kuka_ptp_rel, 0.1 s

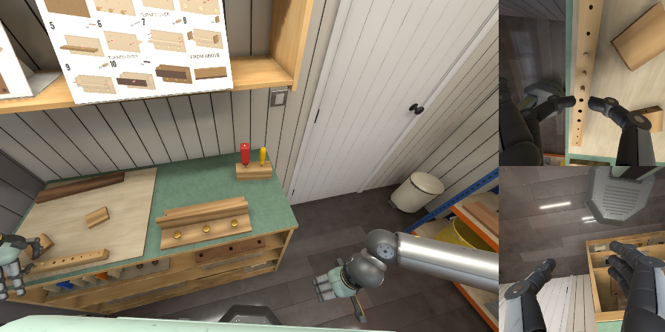R joints 43 66 -89 128 -64 -39 40, 261 -278 901, -1 0 -100, -20 98 0, 83, tips 0 -51 145, 23 50 147, 0 49 147, -23 50 147. L joints 75 84 -116 56 -56 20 -96, 289 760 950, -4 -2 -100, 96 27 -4, 16, tips 0 18 129, 23 -103 129, 0 -16 131, -23 -103 129. Torso joints 917. Base. Head 2 47. Camera 133 6 1643, 68 3 -73, 4 -100 0

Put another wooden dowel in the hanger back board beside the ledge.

R: GRIP(83.2)
L: PTP_REL {A1 -0.40, A2 -0.26, A3 -0.14, A4 -0.34, A5 0.45, A6 0.35, A7 0.15}
L: GRIP(16.2)
